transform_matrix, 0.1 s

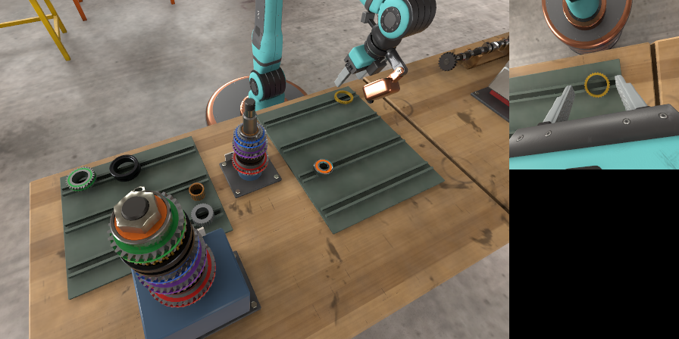R 491 65 79, -36 -5 -93, -13 99 0, 68. Camera 1014 -424 559, -54 21 -82, 34 94 1
matrix: -0.922 -0.134 -0.364 0.491 -0.124 0.991 -0.053 0.065 0.368 -0.004 -0.930 0.079; gripper: 0.068

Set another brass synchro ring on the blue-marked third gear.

matrix: -0.925 -0.129 -0.357 0.490 -0.119 0.992 -0.049 0.066 0.361 -0.002 -0.933 0.075
